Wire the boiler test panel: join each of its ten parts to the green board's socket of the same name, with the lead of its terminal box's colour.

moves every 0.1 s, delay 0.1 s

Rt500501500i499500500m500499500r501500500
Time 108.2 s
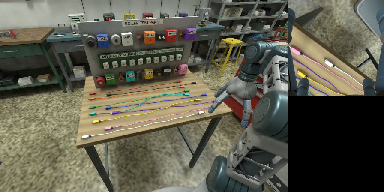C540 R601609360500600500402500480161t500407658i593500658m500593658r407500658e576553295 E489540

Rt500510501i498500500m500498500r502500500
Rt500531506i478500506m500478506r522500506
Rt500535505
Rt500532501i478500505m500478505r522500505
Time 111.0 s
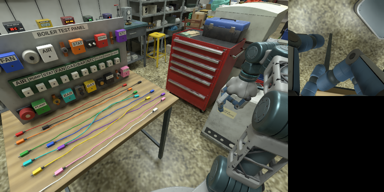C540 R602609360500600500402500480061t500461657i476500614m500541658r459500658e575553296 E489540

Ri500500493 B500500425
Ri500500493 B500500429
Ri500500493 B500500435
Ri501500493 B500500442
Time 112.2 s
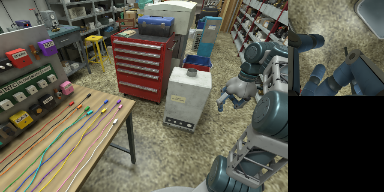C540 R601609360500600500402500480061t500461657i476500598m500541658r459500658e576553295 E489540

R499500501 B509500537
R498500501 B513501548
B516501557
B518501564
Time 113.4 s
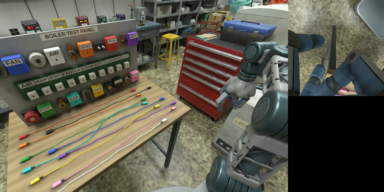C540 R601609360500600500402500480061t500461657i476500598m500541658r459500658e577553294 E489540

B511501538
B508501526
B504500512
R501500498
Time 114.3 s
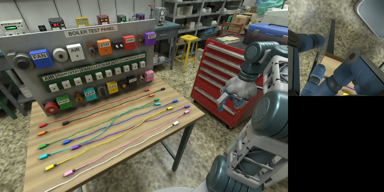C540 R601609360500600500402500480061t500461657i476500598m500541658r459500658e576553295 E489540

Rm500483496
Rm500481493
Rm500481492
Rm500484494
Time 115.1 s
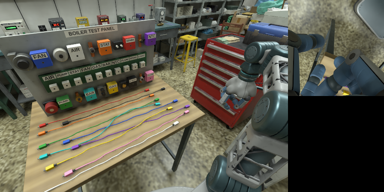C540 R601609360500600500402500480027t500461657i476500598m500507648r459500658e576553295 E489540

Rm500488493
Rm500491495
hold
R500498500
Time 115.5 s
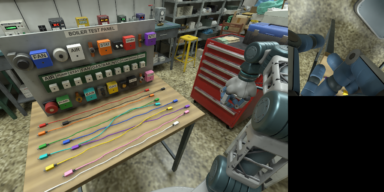C540 R601609360500600500402500480013t500461657i476500598m500492641r459500658e576553295 E489540

R500494500m500499499e500494500
R500487500e501487500
R501480500e501480500
R500475500e498478500
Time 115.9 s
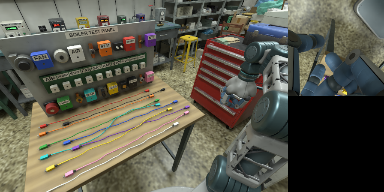C540 R601609360500600500402500480010t500461657i476500598m500490640r459500658e576553295 E489540

R499470500e495476500
R500471500e496477500
R500474500e498477500
R500476500e501478500
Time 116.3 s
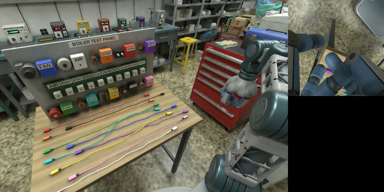C540 R601608360501600500402501481010t500461657i476500598m500490639r459500658e575553295 E489540

R500475500e501478501
R500475500e500477501
R499476500e500477501
R499477500e502478502
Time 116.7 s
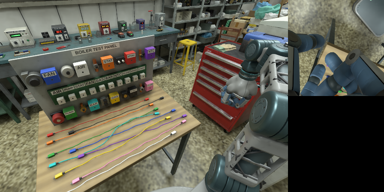C540 R601607360501600500402501481010t500461657i476500598m500490639r459500658e574553295 E489540

R500476500e502478502
R501477500e501478502
R500480500e504478502
R500486500e506481502
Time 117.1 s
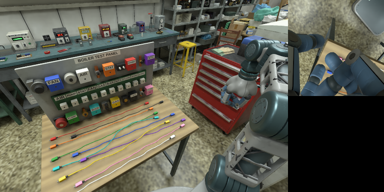C540 R601607360501600500402501480010t500461657i476500598m500490639r459500658e574551295 E489540

R500493500e504490501
hold
hold
hold
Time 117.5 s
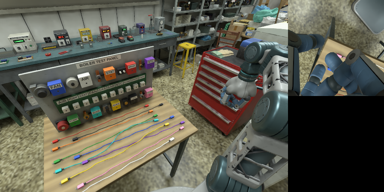C540 R601609360500600500402500481010t500461657i476500598m500490639r459500658e576553295 E489540

hold
E504502
E523511
E550524
E571534
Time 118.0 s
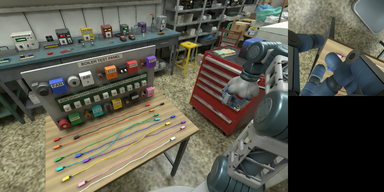C541 R605609357500600500401500483010t500461657i476500598m500490639r459500658e578552293 E490541

E572535
E552525
hold
hold
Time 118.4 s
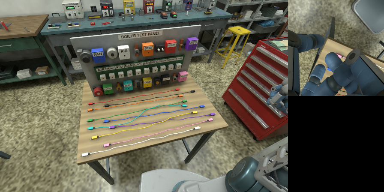C549 R636606325500600500401500512010t500461657i476500598m500490639r459500658e593550271 E507548

hold
hold
hold
hold
R500500500500511500500
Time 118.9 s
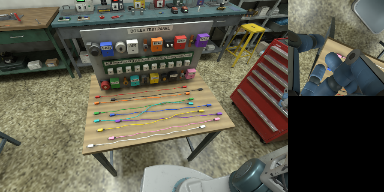C550 R640606320500600500401500515010t500461657i476500598m500490639r459500658e594549268 E509550

R500500500500524500500e499500498
R500499500500539500500e500500496
R500499499500549500500e500500495
R500500500500554500500e500500496
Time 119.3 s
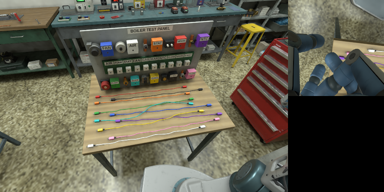C550 R640606320500600500416500554010t500461657i476500598m500490639r459500658e594549267 E509550

R500500500500555500500e500501496
R500500500500556500500
R500500500500554500500e499500498
R500500501500544500500e506501495
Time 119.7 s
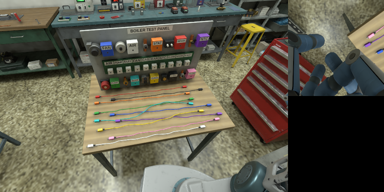C550 R640606320500600500481500598010t500461657i476500598m500490639r459500658e593549266 E509550

R500499499500532500500e509502493
R500500499500517500500
hold
hold
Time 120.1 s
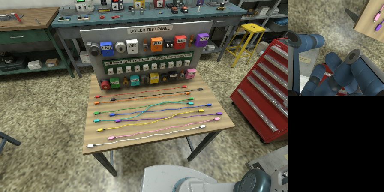C550 R640606320500600500520500598010t500461657i476500598m500490639r459500658e595550264 E509550

R501499499500500500500
hold
Rr508500502
Rr509500501
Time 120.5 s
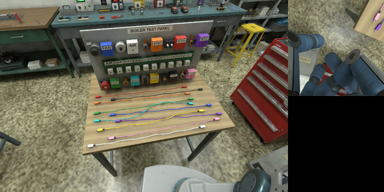C550 R640605319500600500521500598010t500461657i476500598m500490639r459500658e595550264 E509550

Rr510500501
Rr513500499
Rr513500498
Rr514500497
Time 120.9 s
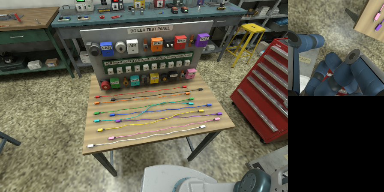C550 R640605319500600500520500598010t500461657i476500598m500490639r472500658e595550264 E509550

Rr514500496
Rr514500496
Rr514500495
Rr513500495
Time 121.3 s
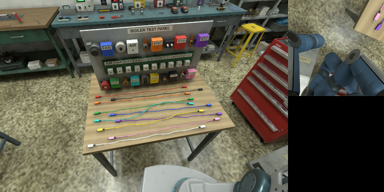C550 R640605319500600500520500598010t500461657i476500598m500490639r489500654e595550264 E509550

Rr511500495
hold
hold
R489504506
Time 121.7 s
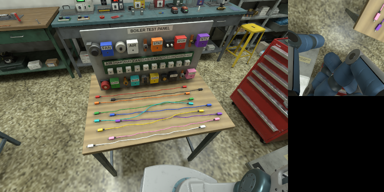C550 R640605319500600500520500598008t500461657i476500598m500488637r496500652e595550264 E509550

R476509513
R463513520
R456516524
R453517526500500501500
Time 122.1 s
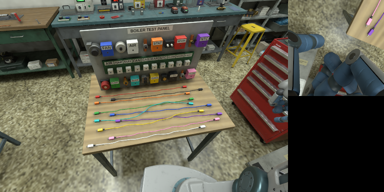C550 R629610326500600500520500598008t500461657i476500598m500488637r496500652e593549264 E509550

R453517526501501502500
R453516526503505504500
R453516526504508507500
R452516525505510509500
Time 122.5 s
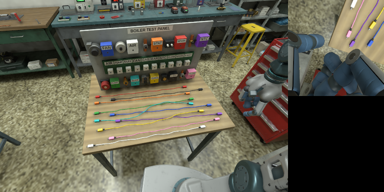C550 R609617337497600502525499597008t500461657i476500598m500488637r496500652e589549266 E509550

R453517525506510509500
R452516525507510509500
R452516526507510509500
R453516526507510508500
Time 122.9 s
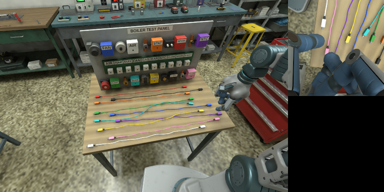C550 R589623347487598511539495592008t500461657i476500598m500488637r496500652e588549270 E509550

R453516525508510507500
R452516525508510507500
R452516525508510507500
R453516526508510507500
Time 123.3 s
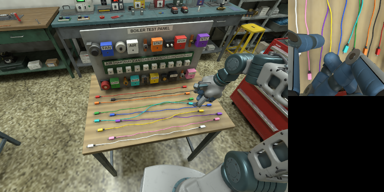C550 R568630358480595523553491585008t500461657i476500598m500488637r496500652e585549274 E509550

R453516526509510506500
R453516526509510505500
R452516526509510505500
R452516526510510505500
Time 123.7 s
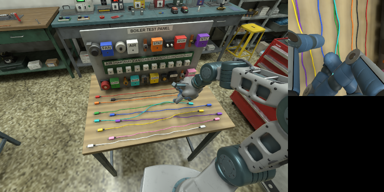C550 R551636368477591535563487576008t500461657i476500598m500488637r496500652e581549281 E509550

R452517525510510504500
R453517526510510503500
R453518526510510503500
R453518527510509503500
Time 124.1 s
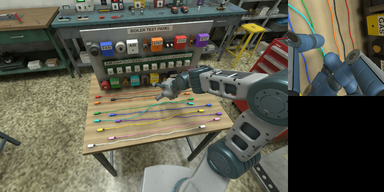C550 R528644380478583551576481563008t500461657i476500598m500488637r496500652e572549292 E509550

R452519527510509502500
R453520527510510502500
R453521527510510502500
R455522526510509501500
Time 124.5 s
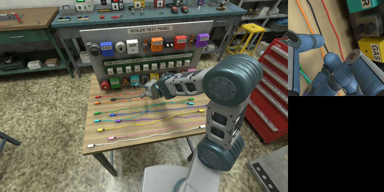C550 R509653392484575564584476549008t500461657i476500598m500488637r496500652e553553307 E509550

R456524525510508500500e438528527
R462522521507506500500e450529521
R472517516e465521516
R485509510e483511509
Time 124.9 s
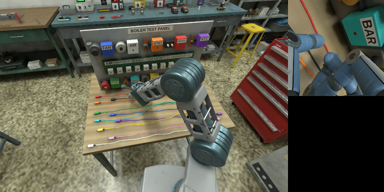C550 R492662401490568573588472538008t500461657i476500598m500488637r496500652e529563318 E509550

R495504504
hold
hold
hold
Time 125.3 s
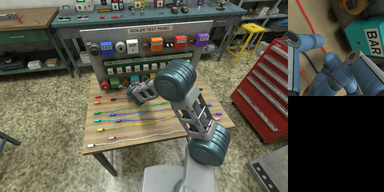C550 R489663403490567573588472538008t500461657i476500598m500488637r496500652e524566321 E509550

R499502508
R498504515
R498507517
R498509514
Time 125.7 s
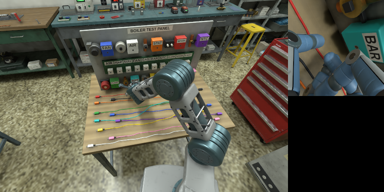C550 R489664406490567573588472538008t500461657i476500598m500488637r496500652e524567323 E509550

R499509507500498500500
R500508498500497500500
R503505488500494500500
R504502480500491500500
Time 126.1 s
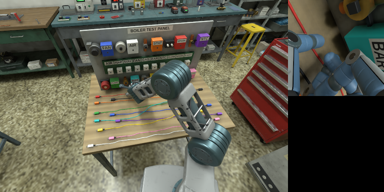C550 R488668408488567573587472540008t500461657i476500598m500488637r496500652e523570326 E509550

R506500472500488500500
R506500465500485500500
R506500461500484500500
R507500461500483500500
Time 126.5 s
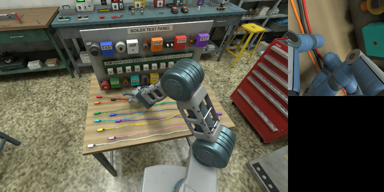C550 R490668396475567570578471556008t500461657i476500598m500488637r496500652e530565321 E509550

R506500461500483500500
R506500462499483501500
R505500468499486501500
R504500477500490500500
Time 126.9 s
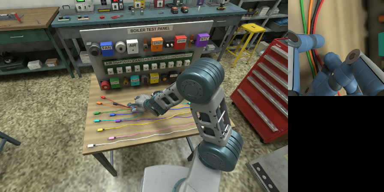C550 R492668379459567562563472572007t500461657i476500598m500488637r496500652e539561315 E509550

R501501488500494500500
R500501496
hold
hold
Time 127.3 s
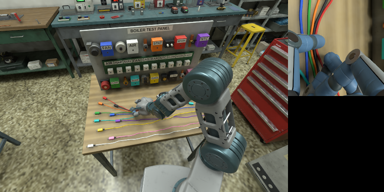C550 R493668375454566559557472577007t500462657i476500598m500488637r496500652e543559314 E509550

R502488501499502500500
R505477503499504500500
R510471505498509501500e520488480
R514473508496515502500e520491479
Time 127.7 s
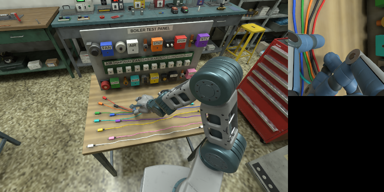C550 R494662375457567560561473575007t500462657i476500598m500488637r496500652e546557311 E509550

R517476510495518503500
R520480511495519503500
R523484513496519503500
R525487513497519504500
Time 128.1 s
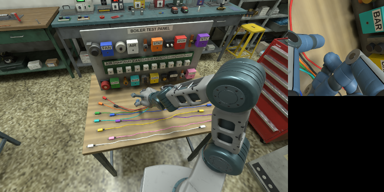C550 R502653380470570565579480558007t500461657i476500598m500488637r496500652e554553303 E509550

R526491513497519504500
R527494514497519504500
R527497514497519504500
R528498513497519505500
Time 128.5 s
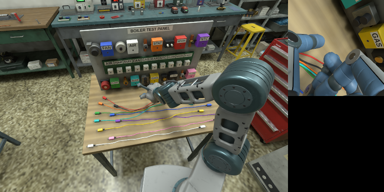C550 R514649386484572568593488535007t500461657i476500598m500488637r496500652e556552302 E509550

R528501513497518505500
R528502513498518505500
R528504513499519505500
R529505512499519505500
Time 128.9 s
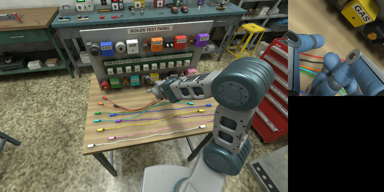C550 R526650391496574568600497509007t500461657i476500598m500488637r496500652e557553304 E509550

R528506512499518505500
R528507512499518505500
R527507512500519505500
R527508512500519505500
